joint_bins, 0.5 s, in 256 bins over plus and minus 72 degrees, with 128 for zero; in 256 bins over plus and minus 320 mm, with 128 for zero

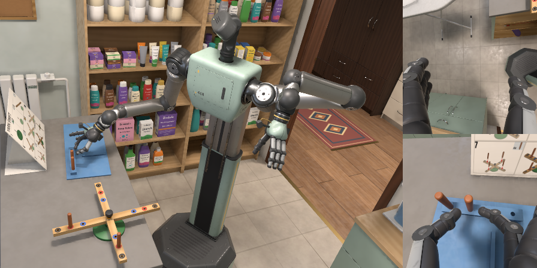R joints -21 17 29 108 -22 -48 126, 464 -537 946, 63 -32 -71, -45 -89 0, 28, tips 0 -24 145, 23 103 129, 0 22 146, -23 103 129. L joints 39 111 2 144 -84 24 -168, 360 391 1350, 42 3 -91, -59 -75 -29, 126, tips 0 76 145, 23 -74 147, 0 -74 147, -23 -74 147. Torso joints 916. Base. Camera 1455 697 2151, -73 -39 -56, -55 82 14

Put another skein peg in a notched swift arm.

135 130 123 115 135 134 122 57 128 128 128 128 128 128 128 128 128 128 128 128 128 128 128 128 128 128 128 255 128 128 128 128 128 128 128 128 128 128 128 128 128 128 128 128
